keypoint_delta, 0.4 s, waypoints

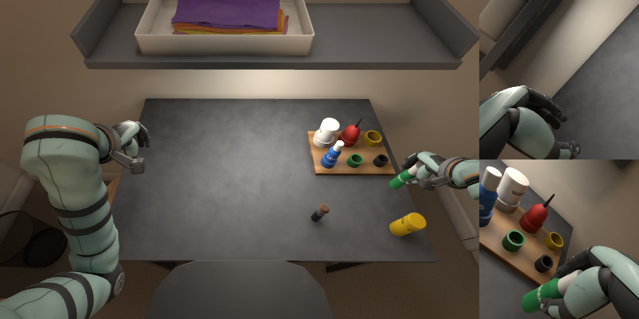R 443 517 270, -2 100 1, 18 -1 98, 21, tips 13 22 104, 17 56 105, 3 55 105. L -215 405 271, 0 100 7, -1 7 -100, 29, tips 13 -19 104, 18 -60 105, 3 -60 105. Base. Head 0 52. Camera 625, 0 85 53, 100 0 0

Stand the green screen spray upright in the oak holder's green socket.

R462493513521500544518494513t502519493i500488496m501492497 L500500500500500495500500504t500500500i500500500m500500500 B500500500
